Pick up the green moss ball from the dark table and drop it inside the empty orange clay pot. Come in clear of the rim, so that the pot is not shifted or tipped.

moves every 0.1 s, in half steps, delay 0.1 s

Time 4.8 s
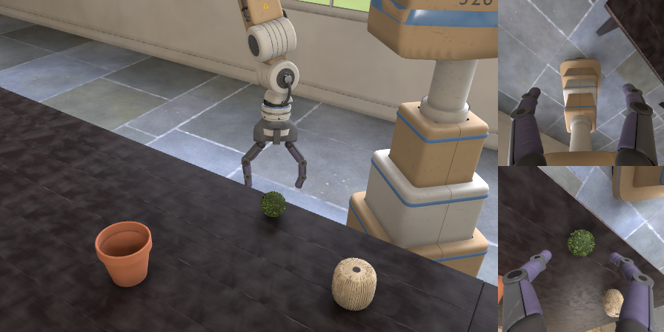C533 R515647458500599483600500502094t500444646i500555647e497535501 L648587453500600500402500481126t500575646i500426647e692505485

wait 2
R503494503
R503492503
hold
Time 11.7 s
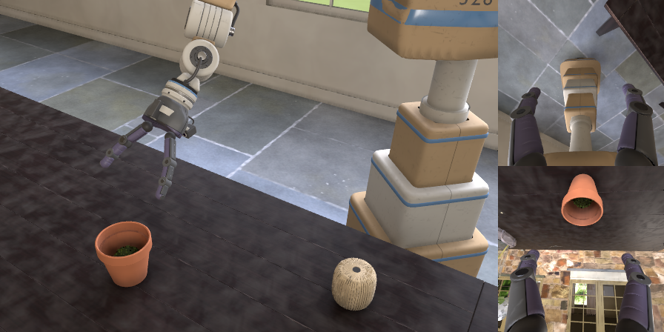C533 R450616418453567442578500437127t500425646i500574647e498533500 L648587453500600500402500481126t500575646i500426647e692505485

hold
hold
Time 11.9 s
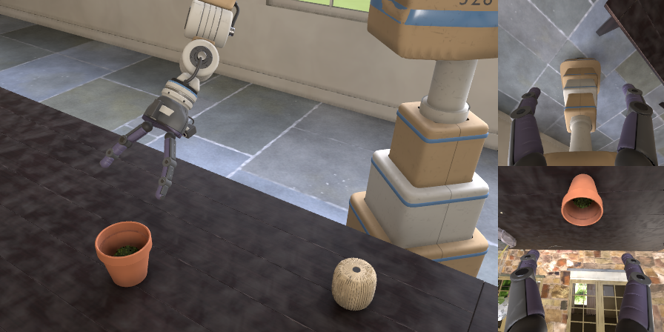C533 R450616418453567442578500437127t500425646i500574647e498533500 L648587453500600500402500481126t500575646i500426647e692505485

hold
hold
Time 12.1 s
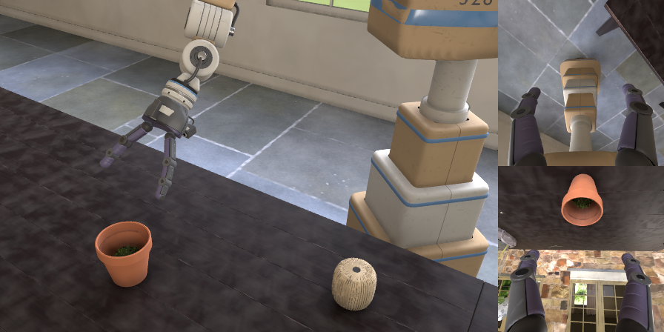C533 R450616418453567442578500437127t500425646i500574647e498533500 L648587453500600500402500481126t500575646i500426647e692505485

hold
hold
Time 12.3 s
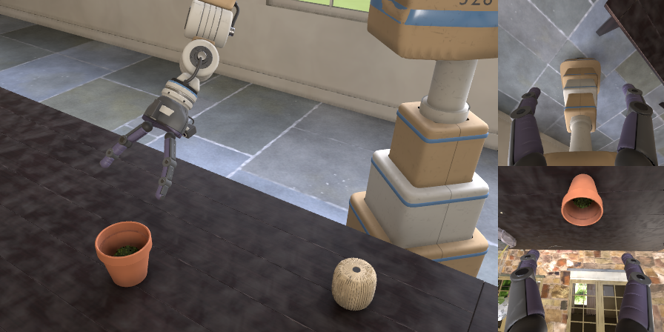C533 R450616418453567442578500437127t500425646i500574647e498533500 L648587453500600500402500481126t500575646i500426647e692505485

done
